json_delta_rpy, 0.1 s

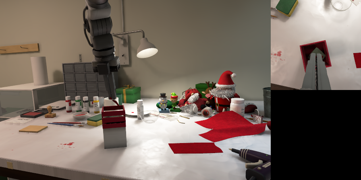R 392 447 181, 21 27 -94, 80 -60 0, 2. Camera 173 -181 302, 44 89 -16, 89 -45 -4

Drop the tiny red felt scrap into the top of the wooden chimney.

{"arm": {"position": {"x": 0.0, "y": 0.3, "z": -6.9}, "grip": 0.00}}
